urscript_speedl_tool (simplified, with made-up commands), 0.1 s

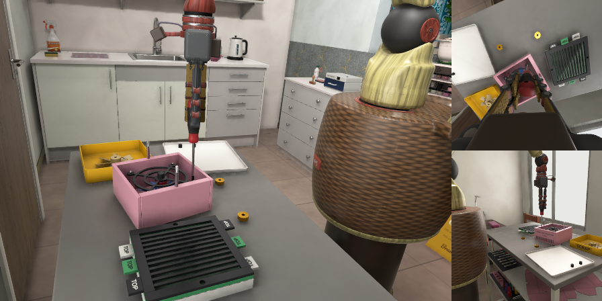R -54 197 685, 0 100 -1, 10 -1 -100, 29. Camera 434, 3 37 93, 100 -7 0

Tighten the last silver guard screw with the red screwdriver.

speedl(in_tool([0.000, 0.000, 0.000, 0.04, -0.08, 1.04]), a=5)
rq_move(215)
